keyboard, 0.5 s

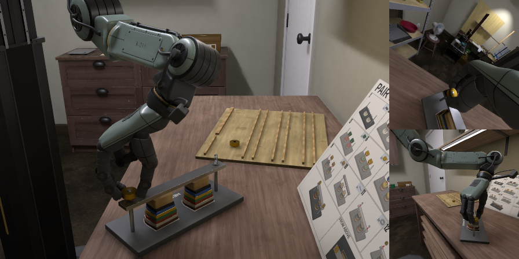R -129 345 615, 0 100 0, -99 0 12, 22, tips 19 34 149, 30 76 149, 8 74 149, -13 52 68. Base. Camera 452, -1 35 94, 100 2 0

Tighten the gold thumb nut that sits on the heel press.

> f1 q32 z7 thumb 0 -7 1 index 0 6 1 middle 0 6 1
